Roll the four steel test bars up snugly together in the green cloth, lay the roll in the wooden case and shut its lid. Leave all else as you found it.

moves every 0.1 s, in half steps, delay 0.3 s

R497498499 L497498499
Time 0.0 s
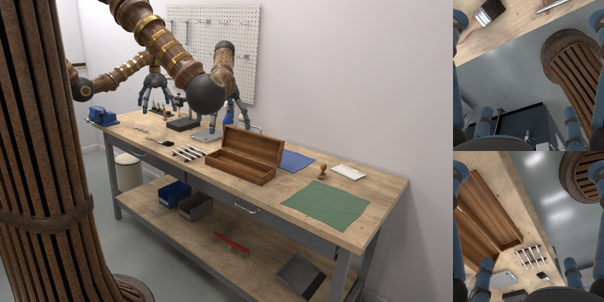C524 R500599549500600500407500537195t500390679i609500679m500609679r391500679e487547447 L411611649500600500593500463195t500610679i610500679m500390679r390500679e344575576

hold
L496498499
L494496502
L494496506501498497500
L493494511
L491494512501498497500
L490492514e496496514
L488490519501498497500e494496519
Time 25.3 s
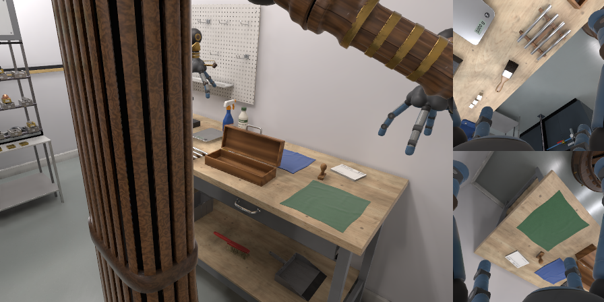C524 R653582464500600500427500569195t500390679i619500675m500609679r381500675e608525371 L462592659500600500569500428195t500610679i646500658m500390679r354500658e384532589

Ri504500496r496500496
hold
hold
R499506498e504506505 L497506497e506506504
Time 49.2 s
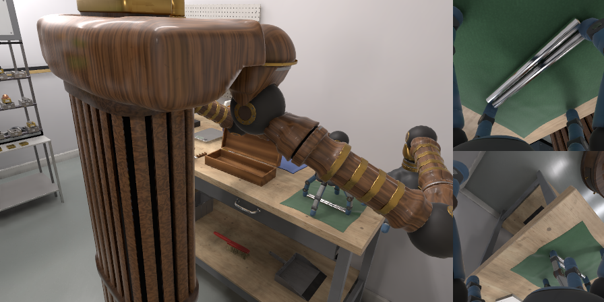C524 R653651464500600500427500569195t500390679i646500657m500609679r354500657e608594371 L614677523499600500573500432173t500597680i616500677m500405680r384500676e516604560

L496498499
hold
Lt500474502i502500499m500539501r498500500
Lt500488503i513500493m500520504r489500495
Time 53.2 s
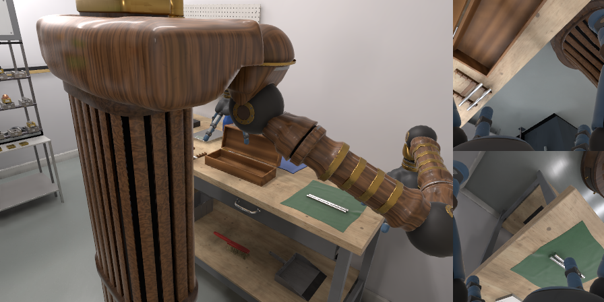C524 R653651464500600500427500569195t500390679i646500657m500609679r354500657e608594371 L505625583501600500572499430195t500610679i646500657m500390679r354500657e410577611

L400498571e404488451
L400498571501500502500e412490449
L406506569e418470453
L416520568e431454461
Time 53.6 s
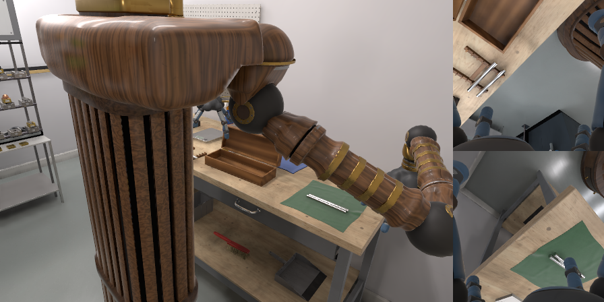C524 R653651464500600500427500569195t500390679i646500657m500609679r354500657e608594371 L483625599501600500571499430195t500610679i646500657m500390679r354500657e384576601

L431540569e453476468
L450562569e477512476
L462582567e492532484
L468592566502502499500e502538489
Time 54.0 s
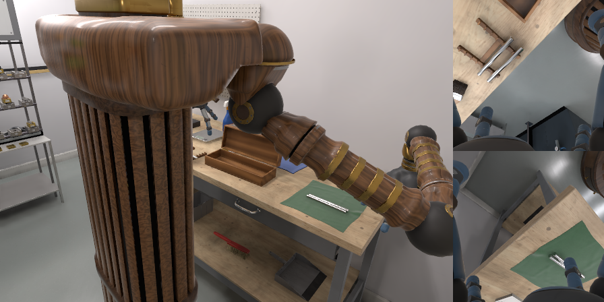C524 R653650464500600500427500569195t500390679i646500657m500609679r354500657e608594371 L464628615500600500571500430195t500610679i646500657m500390679r354500657e365571590

L472592565e508538493
L475588560e514536497
L479574550e515530501
L487552534
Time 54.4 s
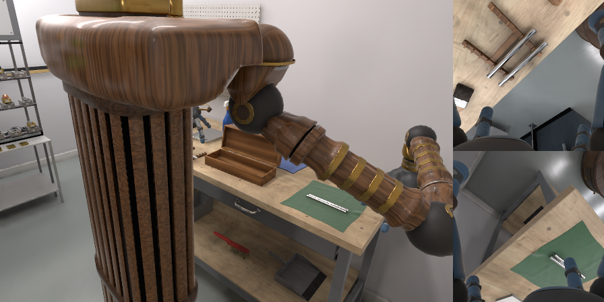C524 R653651464500600500427500569195t500390679i646500657m500609679r354500657e608594371 L455647630500600499570499429195t500610679i646500657m500390679r354500657e361575585

L494530519
hold
L501500497
hold
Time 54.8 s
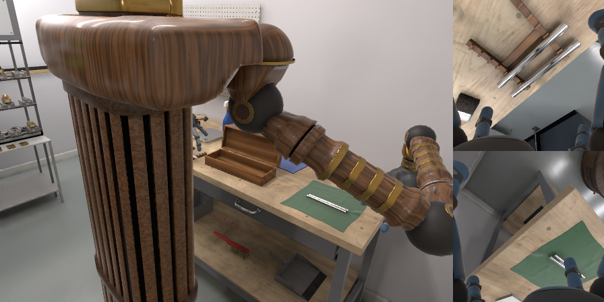C524 R653651464500600500427500569195t500390679i646500657m500609679r354500657e608594371 L451662641500600499570499429195t500610679i646500657m500390679r354500657e363582584

hold
L500522500
L500544500
L499548498
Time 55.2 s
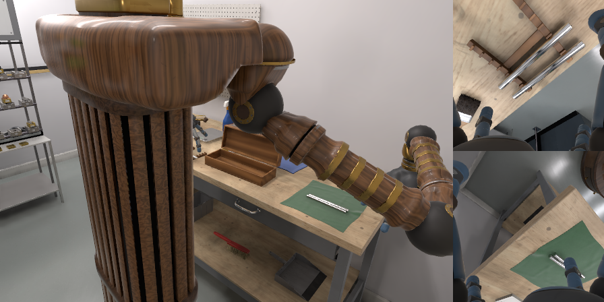C524 R653650464500600500427500569195t500390679i646500657m500609679r354500657e608594371 L451662641500600500570500429195t500610679i646500657m500390679r354500657e363583584

L499540498e509516501
L499530498
L499516498
L499506496
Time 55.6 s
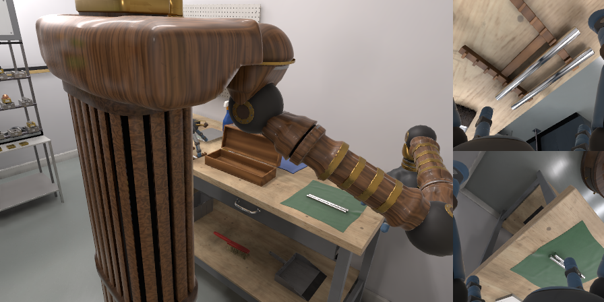C524 R653651464500600500427500569195t500390679i646500657m500609679r354500657e608594371 L451671641500600500570499429195t500610679i646500657m500390679r354500657e365587583

hold
hold
Lt500497500m500503500
L497500499t500491500m500509500
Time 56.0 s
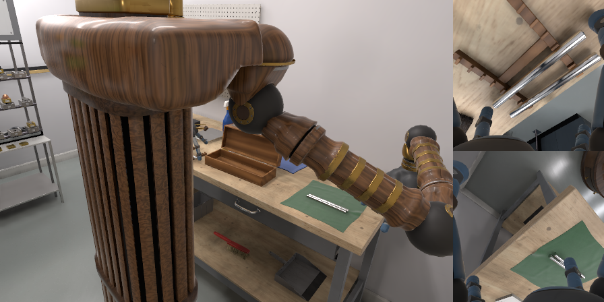C524 R653650464500600500427500569195t500390679i646500657m500609679r354500657e608594371 L451675641500600500570500429195t500610679i646500657m500390679r354500657e365589583

Lt500488500m500512500
L499498498t500494500m500501500
Lt500494502i497500503m500511503r503500503
Lt500483504i494500505m500528505r507500506
Lt500469503i493500506m500550501r507500506
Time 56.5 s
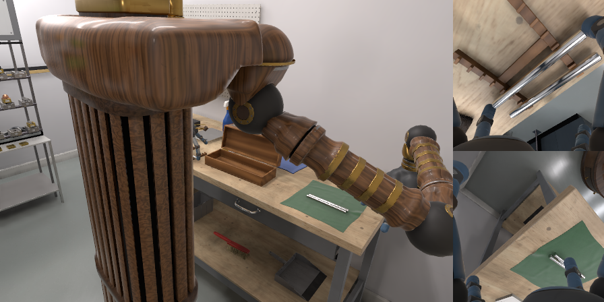C524 R653651464500600500427500569195t500390679i646500657m500609679r354500657e608594371 L451675641500600500570500429179t500600679i646500657m500401679r354500657e365589583

Lt500467501i492500506m500550499r508500506
L499494498t500466500i492500506m500551498r508500506
L499464496i492500506r508500506
L502432493i492500505m500550498r508500505
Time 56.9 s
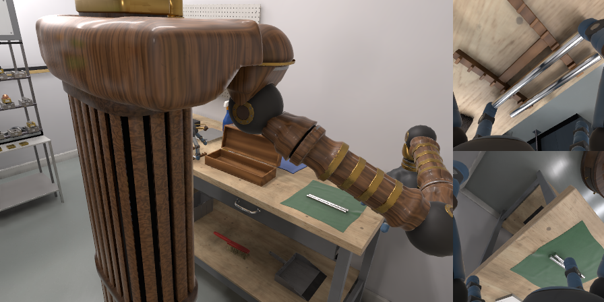C524 R653650464500600500427500569195t500390679i646500657m500609679r354500657e608594371 L451675641500600500570500429173t500597680i640500663m500404681r360500663e365589583

L507410478t500469501i492500505m500547499r508500505e491458512
L512406462t500471502i492500505m500544500r508500505e491456512
L519402446t500473502i492500505m500541500r508500505e493462509
L525402434t500475502i493500504m500538501r507500504e495462510
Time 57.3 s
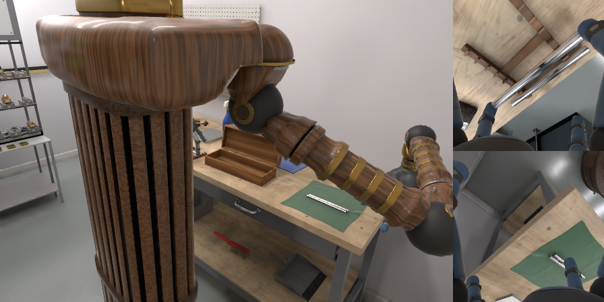C524 R653650464500600500427500569195t500390679i646500657m500609679r354500657e608594371 L451665640500600500570500429173t500596680i630500670m500404681r370500670e364586583

L526400429t500476502i496500502m500537501r504500502e501460515
L528402429498498501500t500477502m500535501e504462518
L536412428t500471502i498500500m500542500r501500500e516464526
L548428426t500466501m500547499r502500500
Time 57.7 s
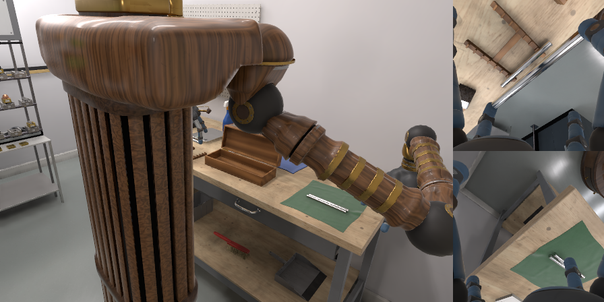C524 R653650464500600500427500569195t500390679i646500657m500609679r354500657e608594371 L456644628500600501570500429173t500597680i621500675m500404681r379500675e361577584

L569456425t500465502i497500501m500548499r502500501
L584478426t500464501i497500501m500549498r503500501e571498557
L594490424e584466568
L598496423e597458570
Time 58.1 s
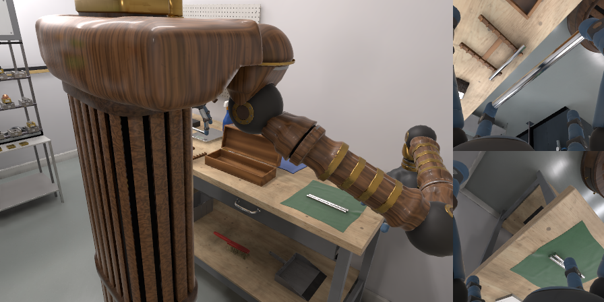C524 R653650464500600500427500569195t500390679i646500657m500609679r354500657e608594371 L465627612500600501571501430173t500598680i618500676m500405681r382500676e363569588

L597498421e609482563
L597498421e619504555
L598498423499498498500e626510549
L598498423e629512541
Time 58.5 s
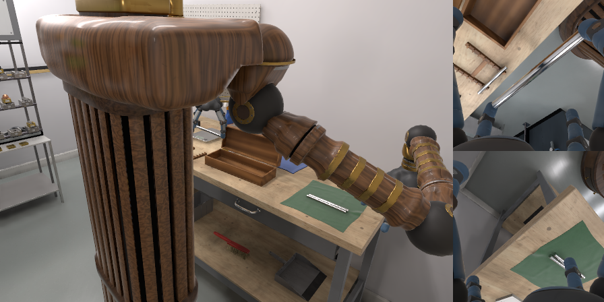C524 R653651464500600500427500569195t500390679i646500657m500609679r354500657e608594371 L487625596499600501571501430173t500597680i615500677m500405680r384500677e380564602

L598498423e635510533
L592498425t500466501m500549499e633506523
L572498440e604506512
L551496459e573506504
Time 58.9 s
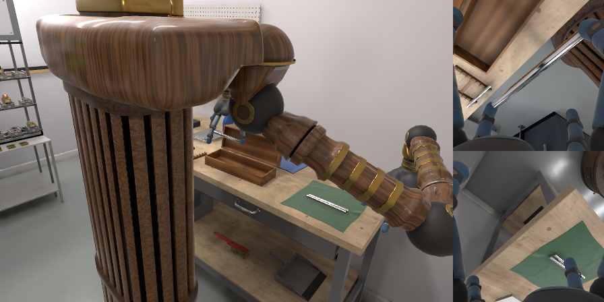C524 R653651464500600500427500569195t500390679i646500657m500609679r354500657e608594371 L509625579499600501572501431173t500597680i615500677m500404680r384500677e408565614

L539496467e559512500
L538498470e559546492
L540500469e562600476
L542504470e570626458
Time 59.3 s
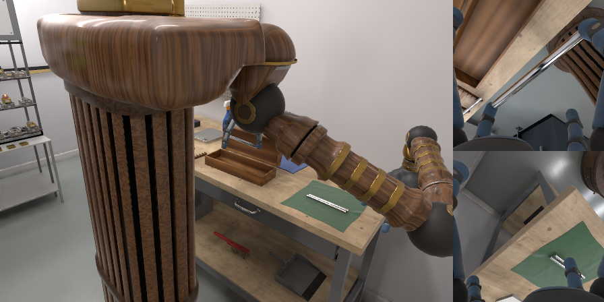C524 R653651464500600500427500569195t500390679i646500657m500609679r354500657e608594371 L524625567499600501572501431173t500597680i615500677m500404680r384500677e432565617

L542508470e570614452
L540508469e567588455
L544510468e567564457
L564524460e579550455
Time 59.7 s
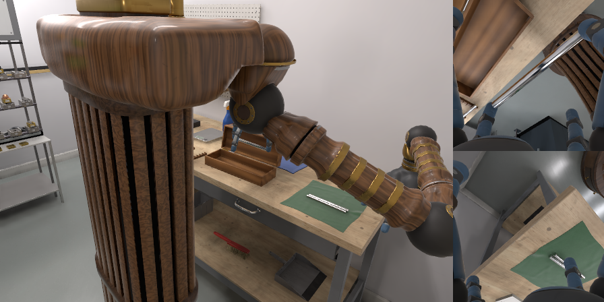C524 R653651464500600500427500569195t500390679i646500657m500609679r354500657e608594371 L534626561500600500572500431173t500597680i615500677m500404680r384500677e446583612

L587538452500498500500e591540453
L596550447
L598552448
L597552451e580500461
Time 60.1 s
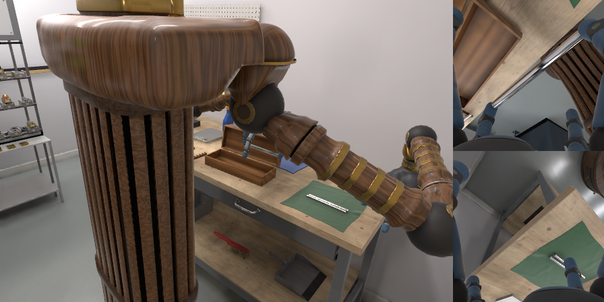C524 R653651464500600500427500569195t500390679i646500657m500609679r354500657e608594371 L547630552499600500572500431173t500597680i615500677m500404680r384500677e462599602

L595552451e577496460
L595552451e577496454
L597550451e577496449
L597550451e576492445
